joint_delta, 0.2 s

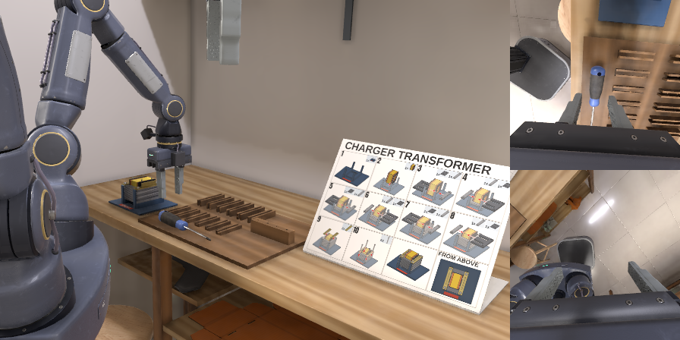R joints -92 14 -98 69 -6 111 -9, 346 -279 481, 0 0 -100, 0 -100 0, 110. L joints 7 10 -28 121 -18 40 104, 310 396 107, 1 0 -100, 81 58 1, 44. Torso joints 526. Base. Camera 260 -889 493, 20 95 -25, 98 -20 3

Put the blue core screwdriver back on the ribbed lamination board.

R502500502500500500500500 L471445505477481586522500 B500500500
